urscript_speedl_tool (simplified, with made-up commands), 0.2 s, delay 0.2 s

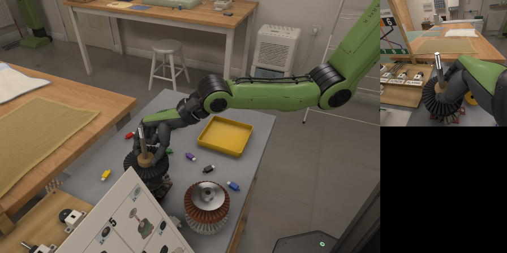R -113 450 443, -36 79 -50, -83 -3 55, 22, tips 15 21 125, 15 71 125, 7 44 66, -10 41 59. Camera 594, -1 63 78, 100 1 0

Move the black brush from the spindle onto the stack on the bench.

speedl(in_tool([0.116, 0.005, -0.148, -0.03, 0.00, 0.03]), a=5)
rq_move(238)
set_thumb([0.001, 0.015, -0.003])
set_index([0.000, -0.014, -0.001])
set_middle([0.000, 0.003, -0.005])
set_ring([0.000, 0.003, -0.008])
